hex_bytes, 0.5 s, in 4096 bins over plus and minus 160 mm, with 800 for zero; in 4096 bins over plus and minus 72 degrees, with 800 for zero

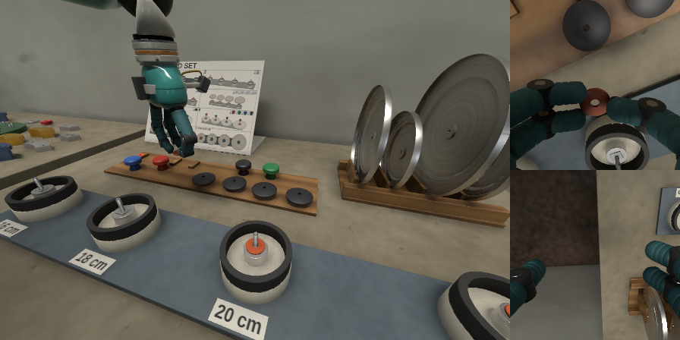R 463 -104 -32, -1 100 0, -95 -1 30, 80, tips 0 -49 145, 12 48 147, -12 48 147. L -145 142 323, 0 100 1, 69 1 -72, 14, tips 0 17 130, 12 -14 131, -12 -14 131. Base. Head 18 29. Camera 234, 0 48 88, 100 0 0

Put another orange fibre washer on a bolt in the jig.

8008008008008008005CE8008008008008008008008008002DB97885D7FD8046C8FFF800800800800800800800800800800800800800800
